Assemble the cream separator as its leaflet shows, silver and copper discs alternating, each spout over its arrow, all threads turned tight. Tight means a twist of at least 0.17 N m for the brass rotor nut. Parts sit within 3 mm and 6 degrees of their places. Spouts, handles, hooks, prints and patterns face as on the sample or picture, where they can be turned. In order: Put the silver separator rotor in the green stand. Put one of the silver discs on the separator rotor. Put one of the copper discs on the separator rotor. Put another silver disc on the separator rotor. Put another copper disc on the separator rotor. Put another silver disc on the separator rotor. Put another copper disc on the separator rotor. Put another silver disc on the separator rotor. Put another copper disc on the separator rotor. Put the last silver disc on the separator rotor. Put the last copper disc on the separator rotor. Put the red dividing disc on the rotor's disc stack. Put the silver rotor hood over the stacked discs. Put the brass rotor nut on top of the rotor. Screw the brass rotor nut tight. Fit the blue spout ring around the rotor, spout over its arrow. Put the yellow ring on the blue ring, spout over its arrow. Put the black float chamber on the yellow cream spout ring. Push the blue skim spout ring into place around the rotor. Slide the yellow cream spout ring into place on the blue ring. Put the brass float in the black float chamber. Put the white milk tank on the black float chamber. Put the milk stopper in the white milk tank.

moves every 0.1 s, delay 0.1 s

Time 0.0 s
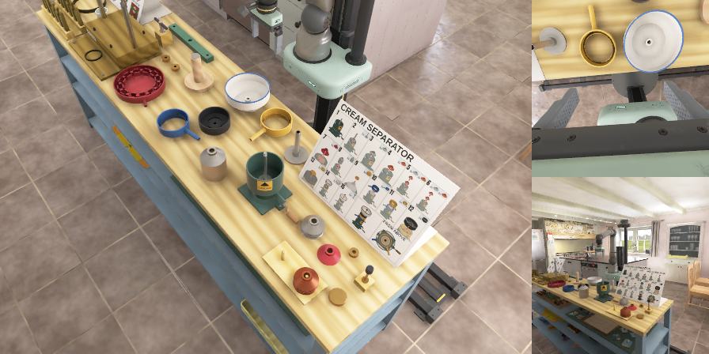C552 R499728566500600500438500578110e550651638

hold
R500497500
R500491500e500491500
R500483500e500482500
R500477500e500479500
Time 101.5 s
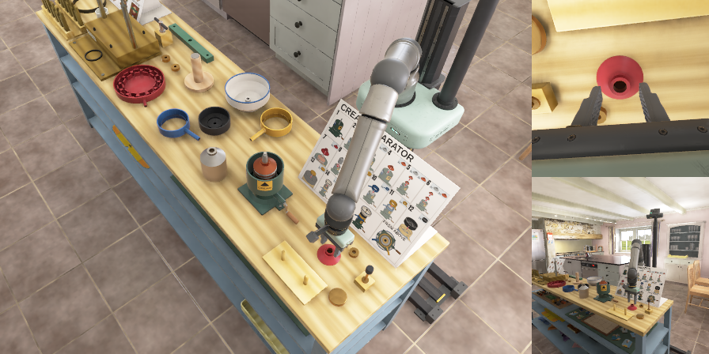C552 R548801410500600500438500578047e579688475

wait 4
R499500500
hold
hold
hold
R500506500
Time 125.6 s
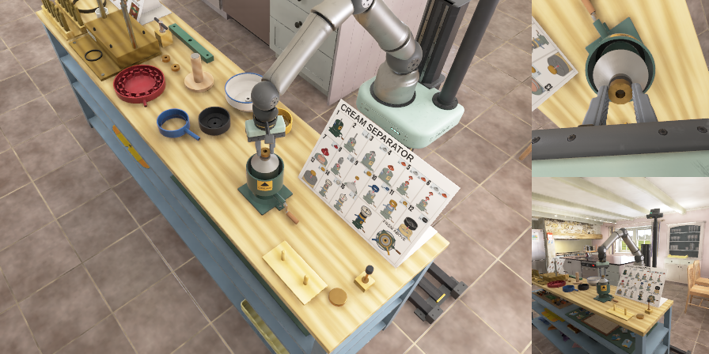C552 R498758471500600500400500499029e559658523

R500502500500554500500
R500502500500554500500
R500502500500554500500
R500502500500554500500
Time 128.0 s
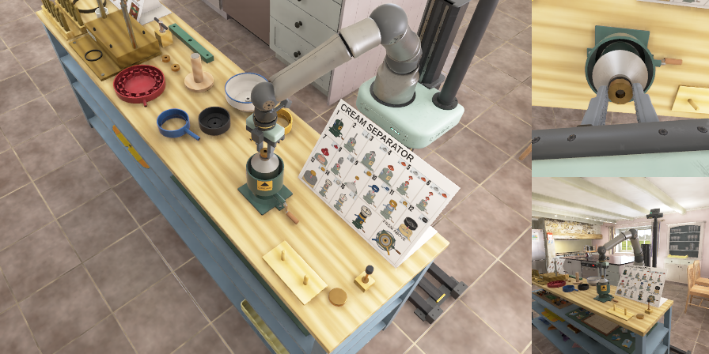C552 R498759471500600500576500435044e576663498

hold
R500500500500488500500
R500500500500466500500
R500500500500451500500
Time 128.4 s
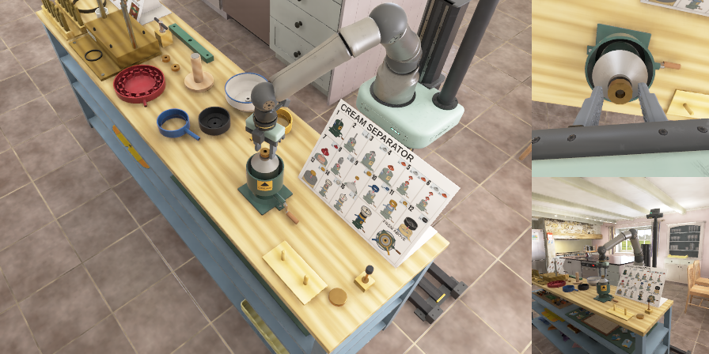C552 R498759470500600500585500448044e576662498

R500500500500448500500
R500500500500448500500
R500500500500447500500
R500500500500447500500
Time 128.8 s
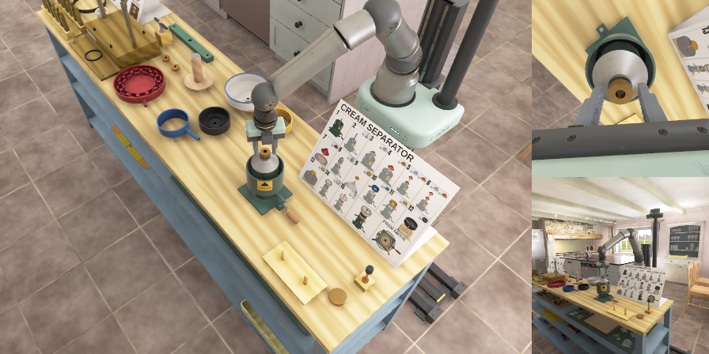C552 R498759471500600500594500535044e571660505

R500500500500447500500
R500500500500447500500
R500500500500447499500
R500500500500447500500
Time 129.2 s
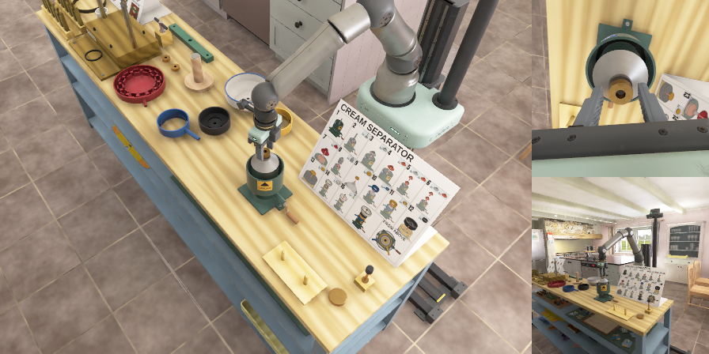C552 R498759470500600500538500593044e567658511

R500500500500447500500
R500500500500447500500
R500500500500447500500
R500500500500448500500
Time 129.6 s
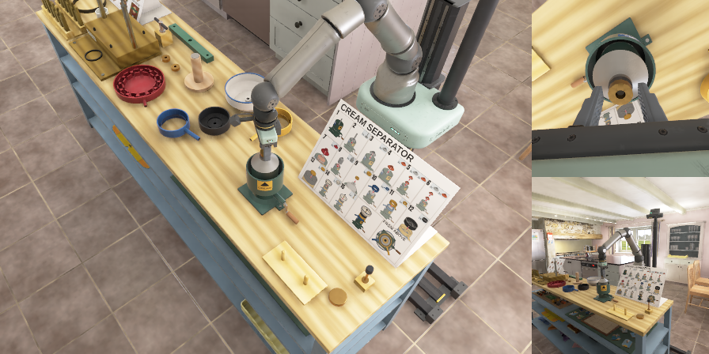C552 R498759470500600500467500595044e565658515

R500500500500448500500
R500501500500447500500
R500501500500447500500
R500500500500447500500
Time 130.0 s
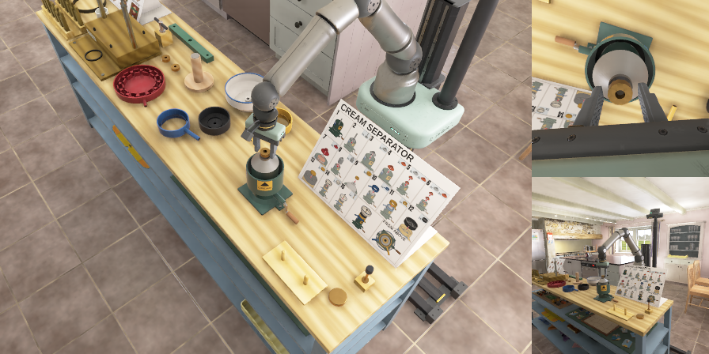C552 R498759470500600500405500531044e560658521

R500500500500447500500
R500500500500447500500
R500500500500448500500
R500500500500448500500
